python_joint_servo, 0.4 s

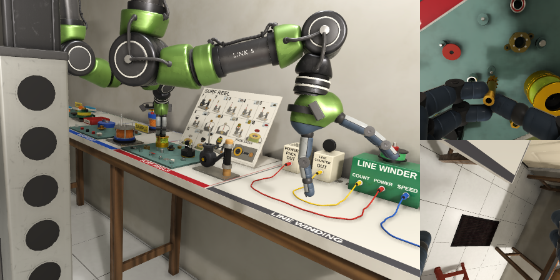R joints 61 -12 118 -8 -111 -2, 236 -554 185, 19 -55 -82, 46 -68 56, 126, tips 0 -75 146, 12 74 147, -12 74 147. L joints 0 -3 90 -35 -65 -116, 479 281 64, 1 0 -100, 58 82 0, 0, tips 0 9 128, 12 -10 131, -12 -4 129. Torso joints 789. Base. Camera -327 -747 338, 72 67 -21, 69 -72 7
right.servo_j([1.061, -0.211, 2.066, -0.134, -1.945, -0.036])
right.gripper.move(0.126)
right.move_thumb(0.000, -0.075, 0.146)
right.move_index(0.012, 0.074, 0.147)
right.move_middle(-0.012, 0.074, 0.147)
left.servo_j([0.007, -0.058, 1.568, -0.615, -1.132, -2.030])
left.gripper.move(0.000)
left.move_thumb(0.000, 0.009, 0.128)
left.move_index(0.012, -0.010, 0.131)
left.move_middle(-0.012, -0.004, 0.129)
torso.move(0.789)
base.move(0.000, 0.000, 0.000)

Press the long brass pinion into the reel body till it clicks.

right.servo_j([1.060, -0.211, 2.065, -0.134, -1.945, -0.035])
left.servo_j([-0.166, -0.034, 1.686, -0.613, -1.369, -1.989])
left.move_thumb(0.000, 0.006, 0.127)
left.move_index(0.012, -0.004, 0.128)
left.move_middle(-0.012, -0.005, 0.129)
